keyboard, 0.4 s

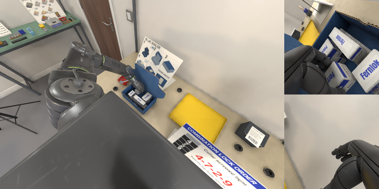R 521 296 96, 6 94 33, 19 -34 92, 81, tips 13 -10 103, 18 89 104, 3 90 105, -11 90 102, -24 88 86. L -27 668 422, 14 98 14, -70 0 72, 35, tips 13 -10 105, 17 -58 106, 4 -57 105, -10 -57 102, -23 -52 92. Base. Head 42 60. Camera 1601, 0 87 50, 100 0 0

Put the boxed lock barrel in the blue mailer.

L> f29 w1 x14 thumb 1 1 0
